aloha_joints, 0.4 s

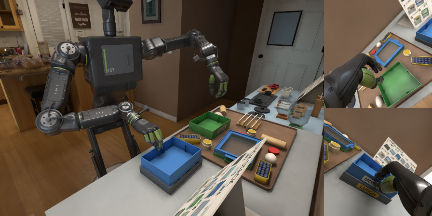R joints 36 29 -78 114 -25 -72 78, 468 -21 67, 51 8 -86, 84 16 52, 0, tips 16 41 124, 24 54 126, 6 54 125, -11 43 56, -22 42 51. L joints -40 104 36 118 74 -55 45, 446 355 217, -7 -1 -100, -100 0 7, 16, tips 15 -31 124, 24 -62 126, 6 -63 125, -10 -40 66, -21 -39 60. Torso joints 451. Base. Camera 964 -377 512, -73 55 -40, 60 80 0
[-0.702, 1.811, 0.628, 2.064, 1.290, -0.964, 0.794, 0.17, 0.015, -0.031, 0.124, 0.024, -0.062, 0.126, 0.006, -0.063, 0.125, -0.010, -0.040, 0.066, -0.021, -0.039, 0.060, 0.632, 0.499, -1.368, 1.995, -0.435, -1.263, 1.363, 0.00, 0.016, 0.041, 0.124, 0.024, 0.054, 0.126, 0.006, 0.054, 0.125, -0.011, 0.043, 0.056, -0.022, 0.042, 0.051, 0.451, 0.000, 0.000, 0.000]

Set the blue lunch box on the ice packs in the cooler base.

[-0.702, 1.811, 0.628, 2.064, 1.290, -0.964, 0.794, 0.17, 0.015, -0.031, 0.124, 0.024, -0.063, 0.125, 0.005, -0.063, 0.125, -0.010, -0.040, 0.066, -0.021, -0.039, 0.060, 0.630, 0.498, -1.369, 1.993, -0.442, -1.261, 1.366, 0.06, 0.016, 0.036, 0.124, 0.025, 0.059, 0.126, 0.006, 0.059, 0.126, -0.011, 0.043, 0.055, -0.021, 0.041, 0.051, 0.451, 0.000, 0.000, 0.000]
